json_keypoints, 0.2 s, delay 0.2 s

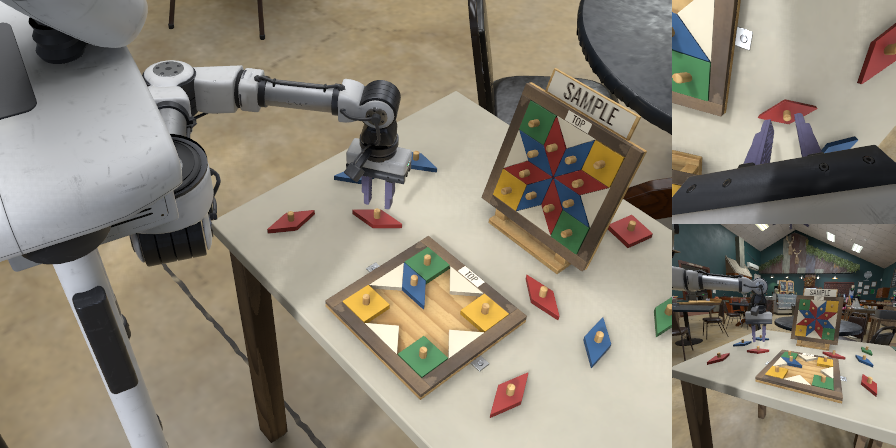R 653 161 867, 1 0 -100, -70 71 -1, 30. Base. Camera 133 -809 1921, 28 64 -71, 91 -42 -2
{"arm": {"points": [652.8, 161.8, 986.7, 671.2, 143.3, 866.8, 635.7, 179.1, 866.5]}, "base": [0.0, 0.0, 0.000]}

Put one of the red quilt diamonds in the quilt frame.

{"arm": {"points": [653.5, 168.4, 977.7, 672.3, 150.2, 857.9, 636.8, 186.1, 857.5]}, "base": [0.1, -0.1, 0.000]}
